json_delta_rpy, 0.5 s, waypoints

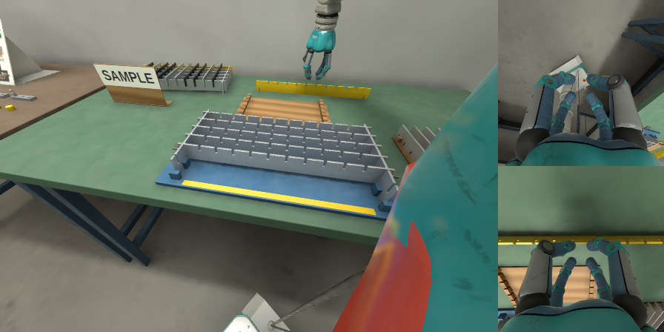R 451 -672 73, 5 -11 -99, -98 17 -7, 27, tips 0 -20 123, 20 0 123, 0 20 123, -20 0 123. L 381 373 165, 0 0 -100, 97 24 0, 27, tips 0 20 123, 20 0 123, 0 -20 123, -20 0 123. Base. Head -44 44. Camera 135 -57 269, 52 -50 -69, -70 -72 0

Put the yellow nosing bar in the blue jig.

{"right": {"position": {"x": 2.7, "y": -2.8, "z": -44.3}, "grip": 0.18, "thumb": {"thumb_x": 0.0, "thumb_y": 4.0, "thumb_z": 0.0}, "index": {"index_x": -4.0, "index_y": 0.0, "index_z": 0.0}, "middle": {"middle_x": 0.0, "middle_y": -4.0, "middle_z": 0.0}, "ring": {"ring_x": 5.0, "ring_y": 0.0, "ring_z": 0.0}}, "left": {"position": {"x": 0.0, "y": -0.1, "z": 0.0}, "thumb": {"thumb_x": 0.0, "thumb_y": 0.1, "thumb_z": 0.0}, "index": {"index_x": 0.1, "index_y": 0.0, "index_z": 0.0}, "middle": {"middle_x": 0.0, "middle_y": 0.6, "middle_z": 0.3}, "ring": {"ring_x": -0.4, "ring_y": 0.0, "ring_z": 0.6}}}
